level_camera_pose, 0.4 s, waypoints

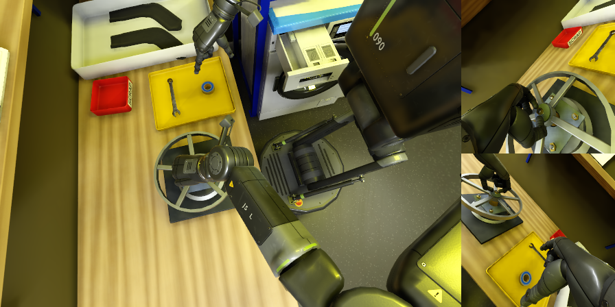R -82 521 461, 0 100 0, -88 0 -47, 72, tips 15 -12 123, 15 105 124, 6 43 75, -10 40 66, -22 39 60. L -139 586 140, -8 100 1, 99 8 -12, 7, tips 18 -31 106, 18 -63 107, 6 -43 74, -10 -40 66, -21 -39 60. Base. Camera 710, -5 95 31, 100 6 0
R480630365500600500412500453072t500500500i500500500m500500500r500500500l500500500 L465647285492600501599508488007t500500500i500500500m500500500r500500500l500500500 B500500500

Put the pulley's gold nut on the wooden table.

R479630366500600500412500453072i501500500m500501500l500500501 L465647286493600501599508487007i499499500r501500500 B500500499
